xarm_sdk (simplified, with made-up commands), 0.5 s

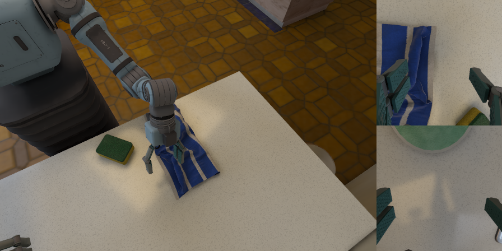R 553 -212 78, 0 0 -100, 0 -100 0, 120. L 529 241 67, 34 -26 -90, -1 -96 27, 85. Camera 758 193 678, -43 25 -87, 52 85 -1
right.set_servo_cartesian([552.5, -211.6, 77.8, 179.9, 0.0, 0.0])
right.set_gripper_position(850)
left.set_servo_cartesian([528.8, 240.9, 66.7, 163.6, -19.4, 4.7])
left.set_gripper_position(604)

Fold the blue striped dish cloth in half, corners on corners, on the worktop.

right.set_servo_cartesian([552.7, -211.9, 77.5, 180.0, 0.1, -0.1])
left.set_servo_cartesian([567.0, 239.0, 47.1, 178.7, -20.7, -14.2])
left.set_gripper_position(452)
